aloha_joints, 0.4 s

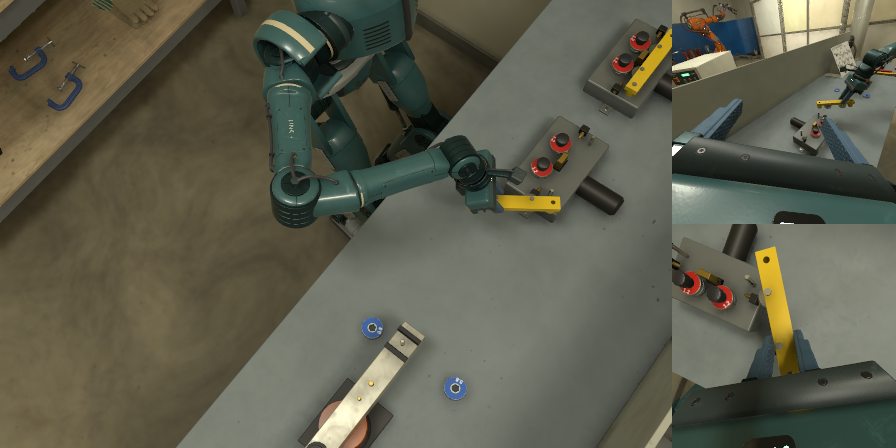R joints 105 49 -109 111 -96 58 29, 497 -153 135, 34 24 -91, 58 -81 1, 27. L joints 31 37 34 118 -87 91 -36, 428 322 375, 69 -71 -16, -71 -61 -34, 110. Torso joints 400. Base. Camera 699 -694 1438, -31 22 -93, 77 63 -11
[0.535, 0.648, 0.588, 2.068, -1.512, 1.594, -0.634, 1.00, 1.833, 0.852, -1.899, 1.945, -1.671, 1.006, 0.510, 0.25, 0.400, 0.000, 0.000, 0.000]

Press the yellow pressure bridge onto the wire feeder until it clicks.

[0.534, 0.647, 0.590, 2.069, -1.510, 1.595, -0.635, 1.00, 1.712, 0.546, -1.738, 1.515, -1.317, 1.051, -0.310, 0.00, 0.401, 0.000, 0.000, 0.000]
